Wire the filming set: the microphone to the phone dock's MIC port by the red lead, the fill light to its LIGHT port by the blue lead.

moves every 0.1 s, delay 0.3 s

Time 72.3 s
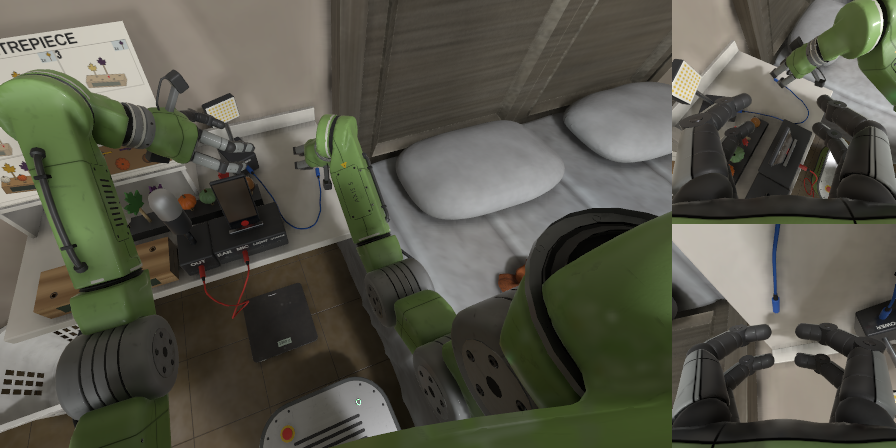C556 R487648404477579557403488478023t518480630i518519630m482519630r482481630e529625301 L451597362551567554573500432072t519544647i518456646m482456646r482544646e439599267

L500500500
L499501500
L499500499
hold
hold
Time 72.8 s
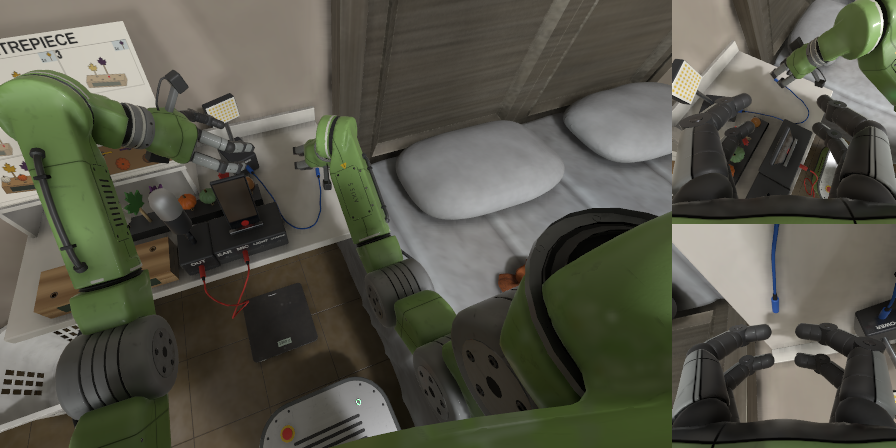C556 R487648404477579557403488478023t518480630i518519630m482519630r482481630e529625301 L451597362551567554573500431072t519544647i518456646m482456646r482544646e439599267

hold
R500508500491500497500
R501516501482500493500
R501518502477500491500
R500517501476501491500
R500514501475501490500
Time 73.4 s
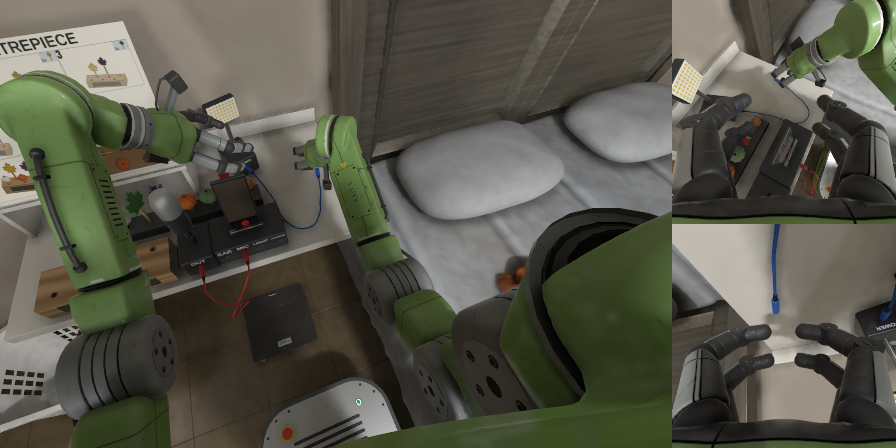C556 R487649404478582553403488479023t518480630i518519630m482519630r482481630e528624303 L450597362551567554573500432072t519544647i518456646m482456646r482544646e439599268

R500515501476500490500
R501518501480500492500
R501522501485500494500
R501519500491500497500
R500514499
